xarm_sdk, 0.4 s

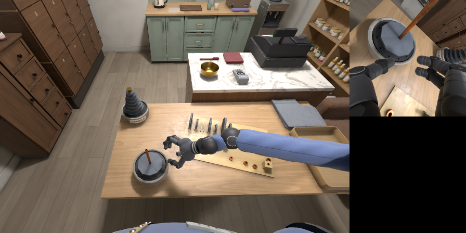R 534 33 944, 20 72 -67, 81 26 52, 50, tips 0 -43 171, 15 30 161, -15 29 160. Base. Head 0 50. Camera 133 -7 1728, 64 0 -77, 0 -100 0
arm.set_servo_cartesian([534.2, 32.7, 943.7, 141.8, -32.0, 130.1])
arm.set_gripper_position(280)
arm.move_thumb(0.0, -43.4, 171.0)
arm.move_index(15.2, 29.5, 160.5)
arm.move_middle(-15.2, 29.1, 160.3)
base.move(0.0, 0.0, 0.0)
head.move(0.1, 49.9)

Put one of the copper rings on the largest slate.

arm.set_servo_cartesian([549.2, -1.7, 938.1, 147.0, -17.7, 139.5])
arm.set_gripper_position(182)
arm.move_thumb(0.0, -28.8, 158.2)
arm.move_index(15.2, 25.5, 160.5)
arm.move_middle(-15.2, 26.0, 160.1)
base.move(0.1, -0.1, 0.0)
